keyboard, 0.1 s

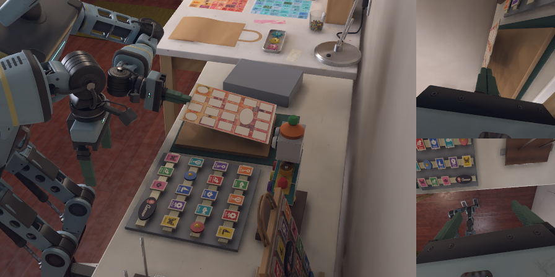R -233 705 819, 0 100 0, -11 0 -99, 110. L -70 854 1262, 96 17 -22, -17 99 4, 0. Base. Camera 951, -1 62 78, 100 1 0

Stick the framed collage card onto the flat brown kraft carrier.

L> a1 f7 x1
